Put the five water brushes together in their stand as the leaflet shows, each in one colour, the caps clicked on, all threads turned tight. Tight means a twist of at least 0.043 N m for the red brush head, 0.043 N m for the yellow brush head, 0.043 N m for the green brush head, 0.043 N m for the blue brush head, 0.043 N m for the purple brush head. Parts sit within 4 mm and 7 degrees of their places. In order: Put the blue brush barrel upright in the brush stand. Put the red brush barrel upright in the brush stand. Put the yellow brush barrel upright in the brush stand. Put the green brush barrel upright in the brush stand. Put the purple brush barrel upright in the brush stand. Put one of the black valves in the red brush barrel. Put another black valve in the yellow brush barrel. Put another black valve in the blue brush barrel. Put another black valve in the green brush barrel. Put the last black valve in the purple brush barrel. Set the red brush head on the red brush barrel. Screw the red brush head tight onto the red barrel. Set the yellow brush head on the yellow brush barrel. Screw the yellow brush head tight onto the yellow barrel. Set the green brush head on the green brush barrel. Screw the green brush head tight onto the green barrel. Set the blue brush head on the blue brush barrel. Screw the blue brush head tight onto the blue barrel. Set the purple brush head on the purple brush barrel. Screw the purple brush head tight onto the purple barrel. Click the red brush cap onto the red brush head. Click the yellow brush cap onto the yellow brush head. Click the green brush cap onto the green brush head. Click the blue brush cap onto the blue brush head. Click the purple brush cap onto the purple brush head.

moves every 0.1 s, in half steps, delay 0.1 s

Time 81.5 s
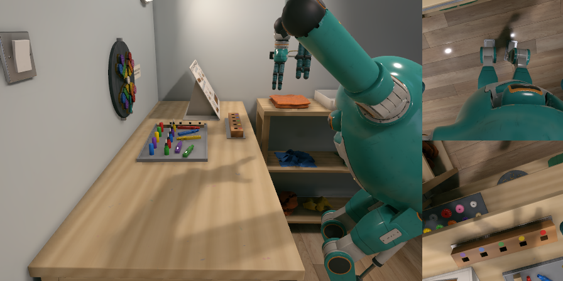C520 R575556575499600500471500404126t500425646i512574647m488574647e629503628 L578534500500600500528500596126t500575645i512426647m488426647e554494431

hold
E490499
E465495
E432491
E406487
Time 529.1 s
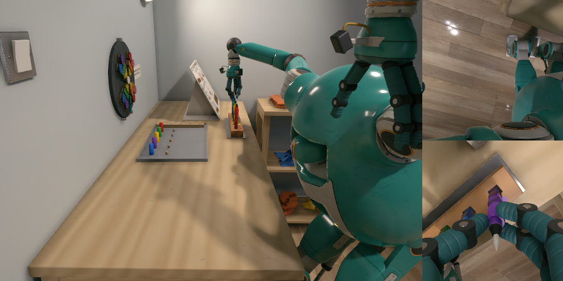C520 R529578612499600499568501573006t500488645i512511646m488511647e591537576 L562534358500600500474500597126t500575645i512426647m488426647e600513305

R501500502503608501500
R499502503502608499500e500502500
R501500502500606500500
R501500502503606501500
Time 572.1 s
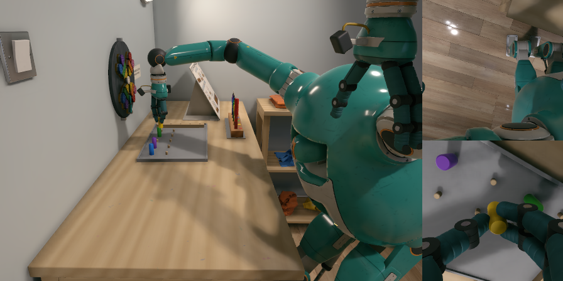C520 R454582535497600504448495585005t500490645i512512646m488513647e524521555 L562534358500600500475500597126t500575645i512426647m488426647e600513305

R587452541502504499500
R589456543502512499500
R592460544499524498500e571536545
R593460546499534498500e568534537
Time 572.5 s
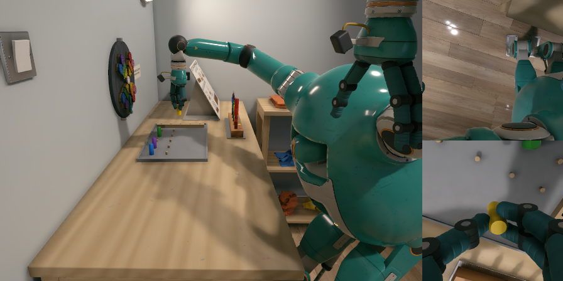C520 R472572544497600505453494588005t500490645i512512646m488513647e540528568 L562534358500600500474500597126t500575645i512426647m488426647e600513305

R592458544501544497500e566528530
R591458542501550497500e566518524
R592460544501554497500e574500518
R592458544499554498500e579486513
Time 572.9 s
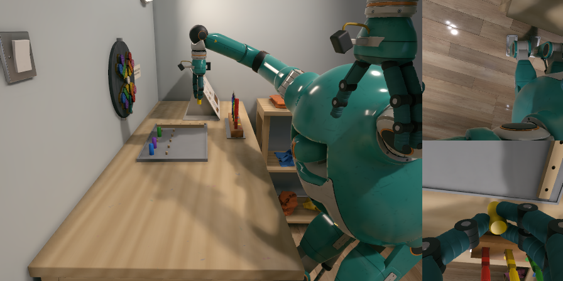C520 R492563554499600505485495599005t500490645i512511646m488513647e555534575 L562534358500600500474500597126t500575645i512426647m488426647e600513305

R592458544499554498500e589472507
R593458541499554498500e597462500
R591466540501550497500e597464493
R588474539502544499500e593474488
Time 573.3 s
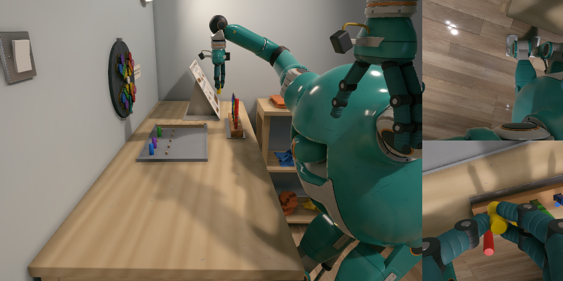C520 R512555563501600505524495597005t500490645i512511646m488513647e575529576 L562534358500600500475500597126t500575645i512426647m488426647e600513305

R573494534500536500500e581490488
R558514526499528498500e562502491
R535528515499518498500
R515530507500510500500
